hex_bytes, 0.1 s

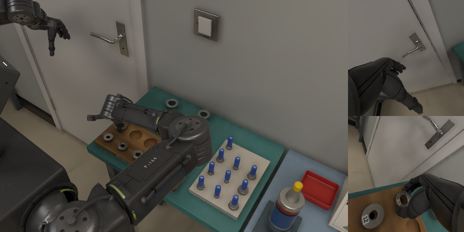R -188 818 743, -1 100 0, 0 0 100, 36, tips 13 14 104, 20 62 105, 5 62 105, -9 34 48, -18 34 44. L -374 580 879, 0 100 -1, -25 -1 -97, 81, tips 13 10 103, 18 -89 104, 3 -90 105, -11 -90 102, -24 -88 86. Base. Camera 846, 0 72 69, 100 0 0

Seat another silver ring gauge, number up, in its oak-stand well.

7FF8007F47FD80081D8788008008008028147FF800815800800800800800800800800800800800800800000800800800800800800800800800800800800800800800800800800
